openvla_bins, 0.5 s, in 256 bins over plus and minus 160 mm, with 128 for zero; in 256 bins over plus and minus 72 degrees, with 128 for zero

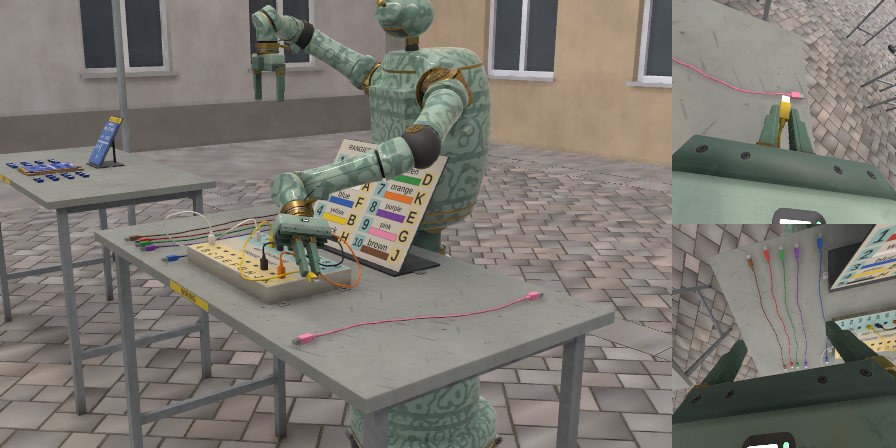R -194 -370 2147, 0 97 24, 60 19 -78, 110. L -51 90 1458, 21 78 -59, -89 -10 -44, 14. Base. Camera 1395, -1 -97 -24

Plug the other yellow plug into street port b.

128 128 128 128 128 128 255 85 53 186 137 91 169 0 128 128 128
